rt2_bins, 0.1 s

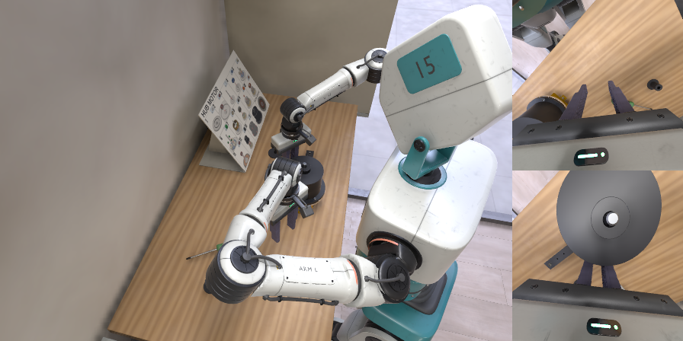R 473 -123 91, 0 0 -100, 41 91 0, 18. L 330 149 161, 0 0 -100, 22 98 0, 52. Base. Camera 54 625 1052, 40 -52 -75, -82 -57 -4

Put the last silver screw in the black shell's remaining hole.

0 129 123 134 128 128 123 219 128 128 128 128 128 128 152 128 128 128
